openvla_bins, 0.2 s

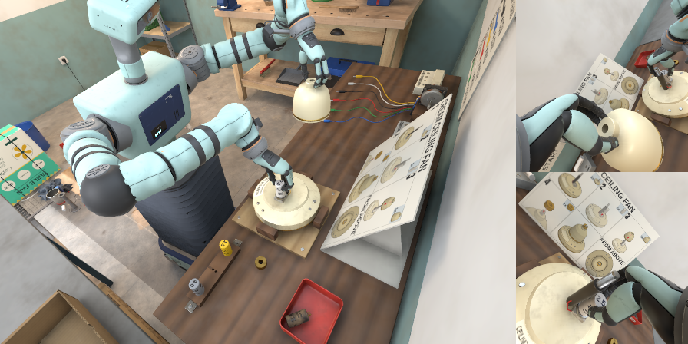R 59 32 678, 13 68 72, 82 33 -46, 17, tips 12 23 104, 19 52 106, 5 53 105. L 146 -245 690, 13 68 72, -56 -55 62, 28, tips 13 -19 105, 18 -59 105, 4 -59 105. Base. Camera 646, -13 -68 -72

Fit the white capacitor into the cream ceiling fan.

128 130 130 128 128 128 7 128 128 128 128 128 128 128 128 128 128 128 128 128 128 128 41 128 128 128 128 128 128 128 128 128 128 128 128
